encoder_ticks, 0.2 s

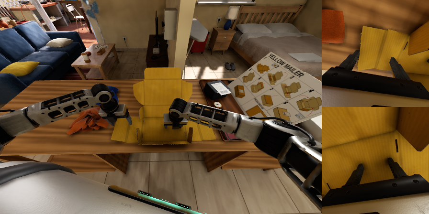R joints 58 10 -90 82 51 -76 61, 428 25 816, 17 5 -98, 26 -96 0, 69. L joints 23 62 -42 114 63 -83 55, 356 292 861, 2 -8 -100, 26 -96 8, 86. Torso joints 478. Base. Head 14 50. Camera 113 18 1346, 63 16 -76, 24 -97 0
2713,2159,1025,2983,2624,1183,2747,69,2309,2755,1566,3339,2763,1107,2669,86,478,0,0,2048,2206,2615

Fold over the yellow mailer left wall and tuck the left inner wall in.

2704,2155,1018,2965,2620,1197,2743,70,2283,2768,1568,3313,2765,1150,2638,88,477,0,0,2048,2204,2614
